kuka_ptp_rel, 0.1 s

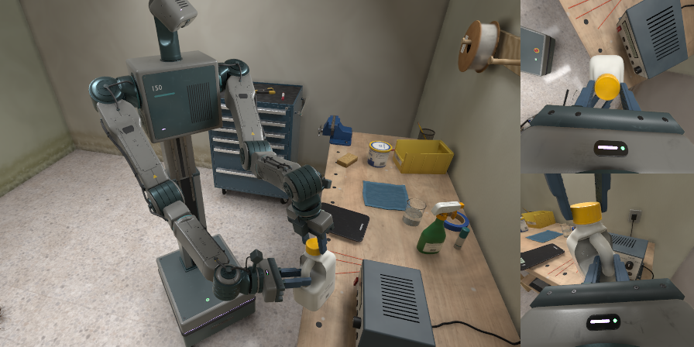R joints 49 -9 37 -104 63 -97, 814 68 1079, 32 93 -15, 94 -31 12, 23. L joints 63 -15 48 -21 -109 -70, 790 111 1161, 8 21 -97, 97 22 13, 46. Torso joints 910. Camera 1218 -299 1768, -72 41 -55, 50 87 0

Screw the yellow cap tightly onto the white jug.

R: PTP_REL {A1 0.02, A2 0.00, A3 -0.05, A4 0.01, A5 -0.01, A6 -0.03}
R: GRIP(16.1)
L: PTP_REL {A1 -0.94, A2 -0.05, A3 1.93, A4 0.06, A5 0.61, A6 -9.21}
L: GRIP(39.7)
